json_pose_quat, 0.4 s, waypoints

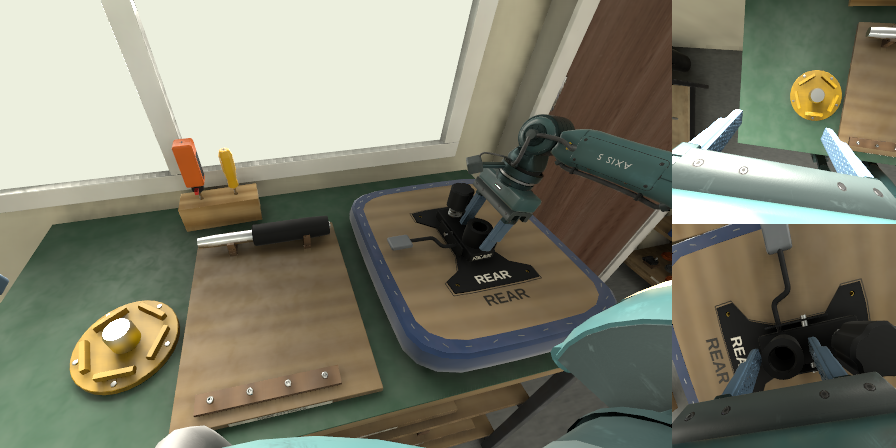R 424 -472 121, 6 26 -96, 98 -18 1, 66. L 474 291 278, 29 8 -95, -29 -94 -17, 110. Base. Head -23 42. Camera 107 -33 552, 69 -29 -66, -39 -92 0
{"right": {"position": [0.424, -0.472, 0.121], "rotation": [0.083, -0.760, -0.636, -0.107], "gripper": 0.066}, "left": {"position": [0.474, 0.291, 0.278], "rotation": [0.064, -0.976, 0.155, -0.137], "gripper": 0.110}, "base": [0.000, 0.000, 0.000], "head": [-0.398, 0.725]}

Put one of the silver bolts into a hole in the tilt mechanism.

{"right": {"position": [0.422, -0.464, 0.180], "rotation": [0.084, -0.769, -0.625, -0.104]}, "left": {"rotation": [0.064, -0.976, 0.156, -0.138]}}
